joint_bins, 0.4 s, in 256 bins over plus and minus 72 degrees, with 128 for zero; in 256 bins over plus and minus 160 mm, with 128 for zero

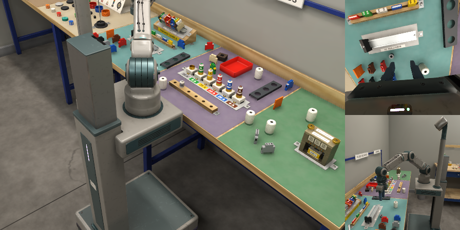R joints -53 54 6 57 -6 70 64, 440 549 146, 0 -1 -100, -10 -100 1, 42. Torso joints 531. Base. Camera -608 -948 968, 52 59 -62, 77 -64 3

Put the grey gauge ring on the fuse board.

122 149 127 99 128 136 133 98 128 128 128 128
